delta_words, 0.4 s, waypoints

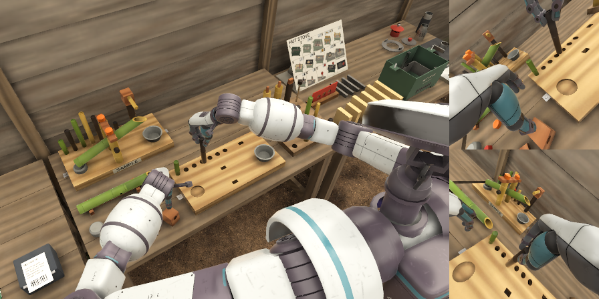R -80 1007 912, 1 100 0, -77 1 64, 11, tips 21 41 153, 31 73 155, 5 72 155. L -214 1108 730, 1 100 1, 31 1 -95, 92, tips 21 -2 153, 30 -114 154, 6 -114 154. Base. Camera 1985, 1 76 65, 100 -1 0

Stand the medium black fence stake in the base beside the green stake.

R left 69 down 14 near 22 cw 2 close 11t501517495i498489496m500495498 L left 96 down 11 near 43 tipaway 0 open 1t500500500i500500500m500500500 B500500500
